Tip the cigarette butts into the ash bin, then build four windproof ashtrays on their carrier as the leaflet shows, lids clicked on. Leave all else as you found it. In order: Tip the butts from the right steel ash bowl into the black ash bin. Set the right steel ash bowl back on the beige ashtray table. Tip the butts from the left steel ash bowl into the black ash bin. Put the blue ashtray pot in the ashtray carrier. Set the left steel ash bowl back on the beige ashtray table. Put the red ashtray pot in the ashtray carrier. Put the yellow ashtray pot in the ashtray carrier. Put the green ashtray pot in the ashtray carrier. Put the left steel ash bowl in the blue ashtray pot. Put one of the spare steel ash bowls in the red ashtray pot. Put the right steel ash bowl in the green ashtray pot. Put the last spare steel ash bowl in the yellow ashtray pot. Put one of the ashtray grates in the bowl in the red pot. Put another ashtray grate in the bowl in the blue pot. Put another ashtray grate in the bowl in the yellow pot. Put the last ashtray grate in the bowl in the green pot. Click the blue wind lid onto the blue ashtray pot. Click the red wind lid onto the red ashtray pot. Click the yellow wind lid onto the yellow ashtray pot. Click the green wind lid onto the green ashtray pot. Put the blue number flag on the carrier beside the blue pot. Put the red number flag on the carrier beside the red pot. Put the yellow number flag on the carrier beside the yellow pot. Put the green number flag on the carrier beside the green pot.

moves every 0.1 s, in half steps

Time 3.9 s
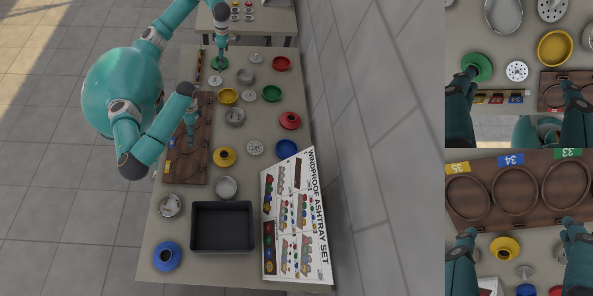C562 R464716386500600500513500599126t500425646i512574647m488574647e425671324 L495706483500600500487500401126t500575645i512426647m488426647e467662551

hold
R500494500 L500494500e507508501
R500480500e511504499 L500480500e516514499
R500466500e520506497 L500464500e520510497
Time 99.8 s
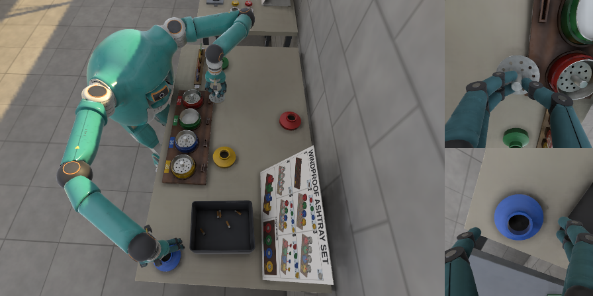C562 R441732266500600500589500545120t500431645i512568647m488568647e384666315 L484724441501600500400501506005t500512646i512490646m488488647e522675504

L392488417e502504334
L393488420e484496338
L398488423e470488356
L418492439i500505498m500508497
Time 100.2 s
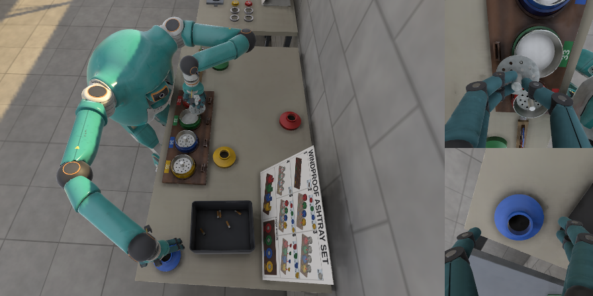C562 R440732266500600500589500545120t500431645i512568647m488568647e384667315 L461721423501600501400501506005t500512645i512490646m488488647e519674469

L442494458t500492497i500506498m500509497
L469498478t500491497
hold
Lt500491496
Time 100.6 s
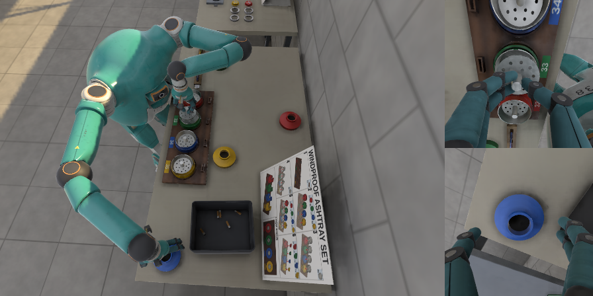C562 R440732266500600500589500545120t500431645i512568647m488568647e384667315 L453720417500600501400500506005t500511646i512490647m488489647e514673458

hold
R500502500
R501518498 L501508498502500497500
R501536498t500504500i500497500m500497500 L505518496506500495500
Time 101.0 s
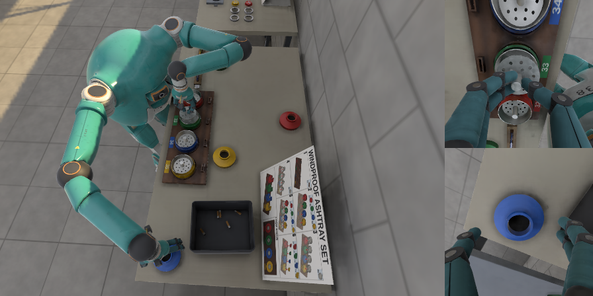C562 R441733266500600500589500545120t500431645i512568647m488568647e385667315 L453721417501600501400501506005t500511645i512490647m488489647e514673458

R501546498t500512500i500489500m500489500 L504520498505500496500
R503546500i500489500m500489500 L500518500
R503540500t500509500i500490500m500490500 L500518500
R500532500t500505500i500489500m500489500 L500518500
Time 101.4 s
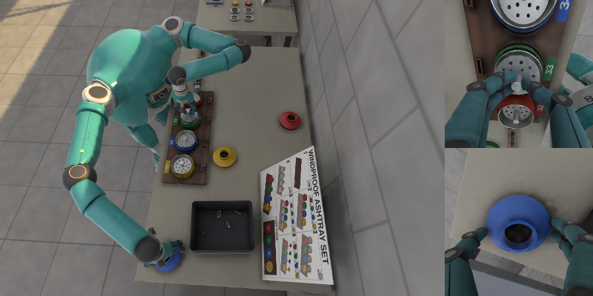C562 R441743265500600500589500545098t500442645i512557647m488557647e386672314 L454725417503600503400502506005t500511645i512490647m488489647e514676457

R500520500t500496501i500501500m500489500 L500522500
Rt500498501i500499500m500501500 L498528499
Rt500504502i500498501m500500501 L500532500
Rt500510502i500494501m500499501 L500528500
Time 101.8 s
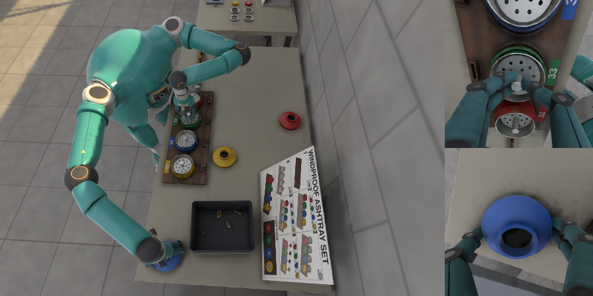C562 R441745265500600500589500545101t500438646i512556647m488556647e386673314 L454731417503600503400502506005t500511645i512490647m488489647e514680457

Rt500509501 L500516500
Rt500510500i500491500m500493500
Rt500509500 L500502500i500506498m500509496
Ri500490500m500493500
R499496502t500512501i500488500m500491500 Lt500494497i500505498m500507497
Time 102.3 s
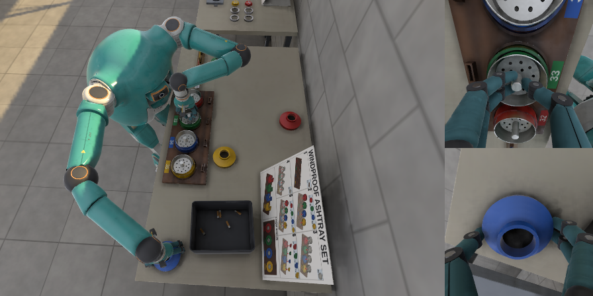C562 R441745265500600500589500545097t500440646i512555647m488555647e386673314 L454733417503600503400503506005t500511645i512490647m488489647e514681457

R498478509t500525500i500480500m500482500 L500500500t500498499i500501499m500502499
R496458522t500538498i500470499m500473499 Lt500501500i500499500m500499500
R490450555t500538497i500470498m500473499 Lt500502500i500497500m500497500
R486452590t500539496i500468497m500470498e431454507 Lt500503500i500496500m500496500
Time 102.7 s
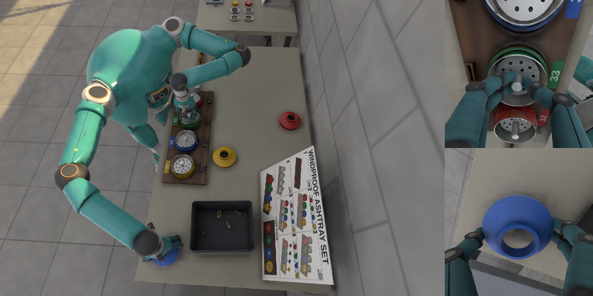C562 R440738272500600500589500545095t500442646i512554647m488554647e379668314 L454733417503600503400502506008t500513646i512489646m488488647e514681457

R481460609e429456511 L500496500t500504500i500495500m500495500
R481466619 L500490500t500510500i500488500m500489500
R483472623 L500468500i500490500m500491500
R489470623 L507446501t500503500i500497500m500498500
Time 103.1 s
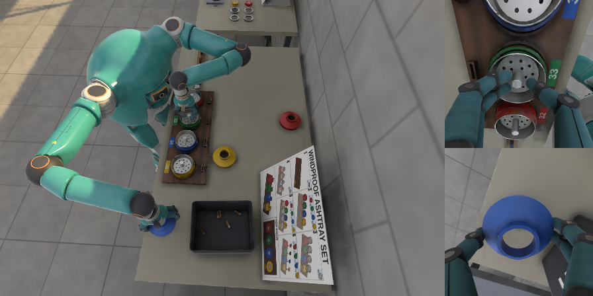C562 R436730297500600499589500545095t500442646i512555646m488554647e364660317 L454730417503600503400502506025t500521646i512479646m488479647e514679457

R495474625 L543448500500496500500t500507500i500493500m500493500
R503478626 L581462500500490500500t500515500i500486500m500486500
R513482627 L613484501497486500500t500523500i500477500m500478500
R522484626 L631504500497484500500t500526500i500473500m500474500
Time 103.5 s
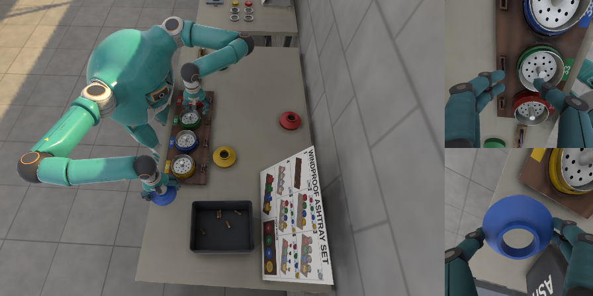C562 R436725324500600499589500545095t500442646i512555646m488554647e362658318 L469722417502600502400502499051t500535646i512467647m488466647e519675470

R530488624e558490494 L637512500497484500500t500526500i500472500m500472499
R537490622e578488494 L637514500496484499500t500527500i500476500m500474499e514502579
R544494620e592492495 L638514501497482498500t500517499i500482499m500482499
R549498616e609494503 L637514502497482498500t500510499
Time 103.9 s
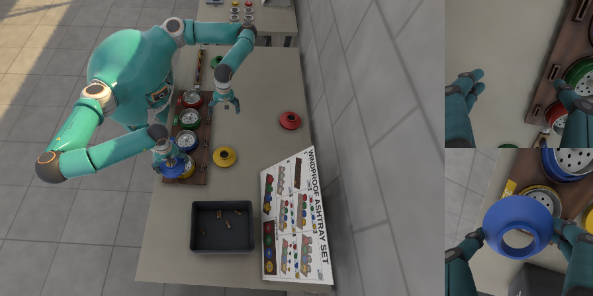C562 R444723351500600499589500545095t500442646i512555646m488554647e378656317 L500724417501600500401501486113t500566646i512436647m488435647e523676487

R551498613e619496513 L636514501496484499500
R548500608e614494523 L637514500496484499500t500501500i500499500
R540498586 L637512500497484498500
R528500559 L636514501497484498500
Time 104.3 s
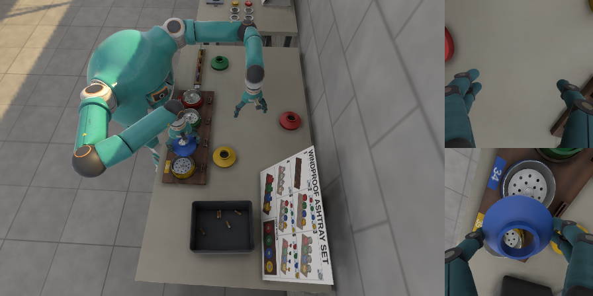C562 R454723374500600499589501545095t500442646i512555646m488554647e402655321 L530727417501600498403500474120t500569646i512432646m488432647e523678492

R514498531 L635512498497484498500
L634514497497484498500
L622512496497484498500
L609510496497486498500
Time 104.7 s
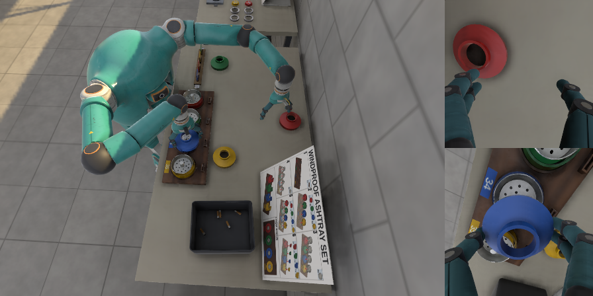C562 R456723378500600500589500545095t500442646i512555646m488554647e407654323 L559730417501600496407499462119t500569646i512432647m488432647e523679485

L596508496497488498500
R500500500 L579508496498490496500
L554506496498494496500
L524502496
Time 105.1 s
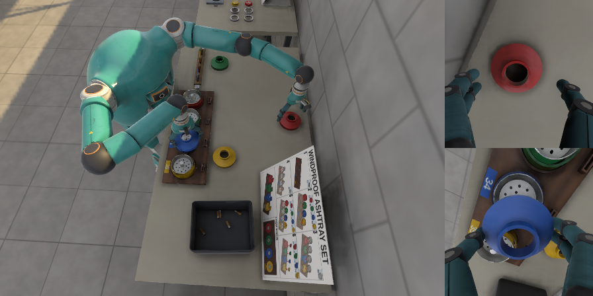C562 R456723378500600500589500545095t500442646i512555646m488554647e406654323 L577732417502600494410499455119t500569646i512432647m488432647e520679471

hold
hold
hold
hold
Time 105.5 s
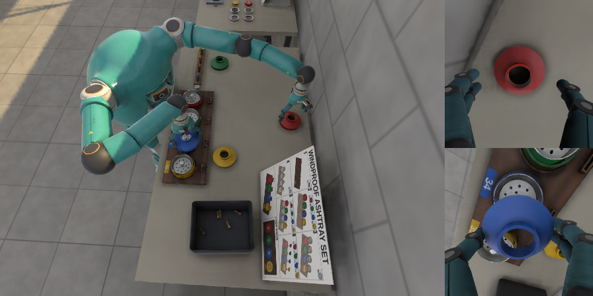C562 R456723378500600500589500545095t500442646i512555646m488554647e406654323 L578732417503600494410500455119t500569646i512432647m488432647e520678470

hold
hold
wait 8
R491510518 L498526499t500492500i500508500m500507500
R483522538 L500552497t500487500i500512500m500512500
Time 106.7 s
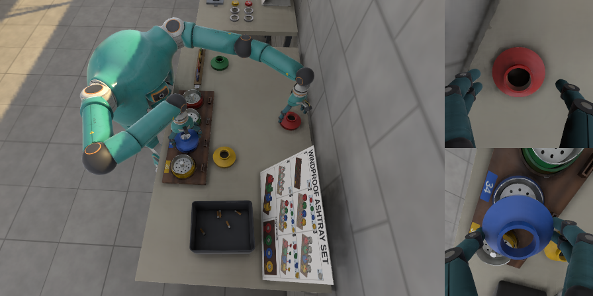C562 R454724381500600500589500545095t500442646i512555646m488554647e407655323 L577736416503600494410500456111t500565646i512436647m488436647e520680470

R482526539500500497500 L500560500i500512500m500511500
R487524530 L500548500t500493500i500512500m500511500
R492522517 L498528499t500496500i500512500m500511500
R498520506 Lt500500502i500505501m500504501
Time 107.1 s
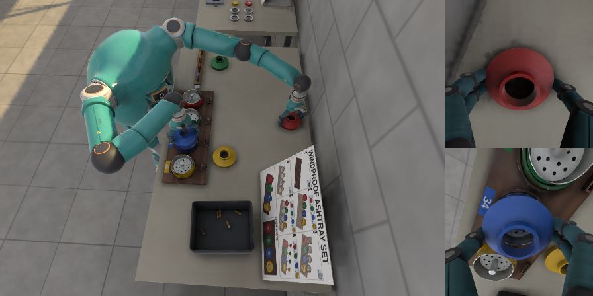C562 R452730386501600500589499545095t500442646i512555646m488554647e412657324 L578743416503600494411500455098t500560645i512445646m488445646e519684469

R500516500 Lt500484502i500514501m500513501
R501516498 Lt500468501i500523501m500522501
R501520498 Lt500463499i500526500m500526500
R500522500 Lt500462497i500531498m500530498
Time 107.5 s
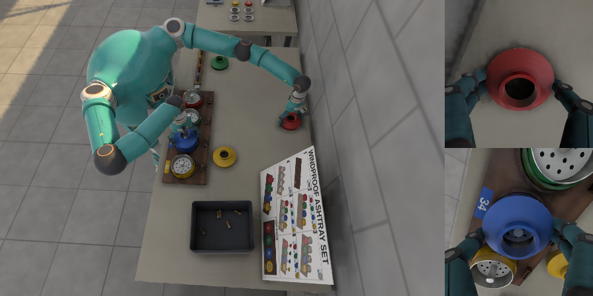C562 R452734386501600500589499545095t500442646i512555646m488554647e413659324 L577743416503600494411500455095t500558646i512446647m488446647e519684469

R500514500 Lt500461496m500531498
R500504500
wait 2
R500508500
R500514500
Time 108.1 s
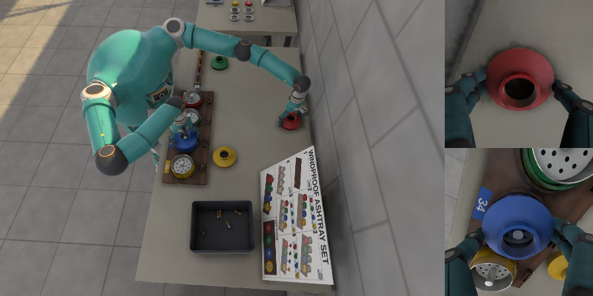C562 R452735386501600500589499545095t500442645i512554646m488554647e413660324 L577743416503600494411500455095t500558646i512446647m488445647e519684469

R500520500
R500524500
R498524499i500469498m500470498
R498520499
R498512499
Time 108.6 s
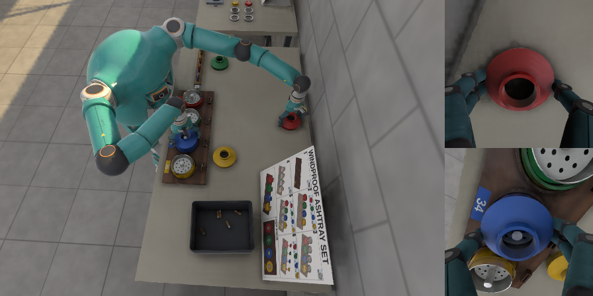C562 R452735386502600500589499545095t500441645i512554646m488553646e414661324 L577743416503600494411500455095t500558646i512446647m488445647e519685469

R498504499
R498496499
R498490499
R498488499
